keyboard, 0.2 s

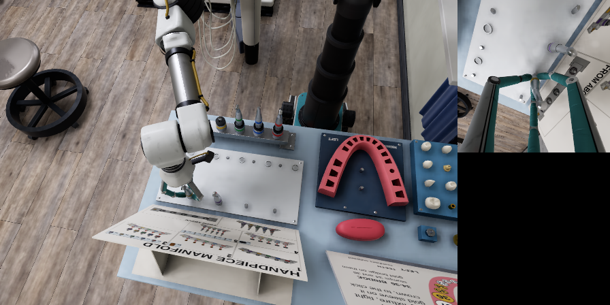R -173 829 298, 0 100 0, -20 0 -98, 15, tips 0 -11 199, 13 8 200, -13 8 199. Base. Camera 868, -7 89 45, 100 8 0

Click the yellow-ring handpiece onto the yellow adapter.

> d7 r32 w17 x14
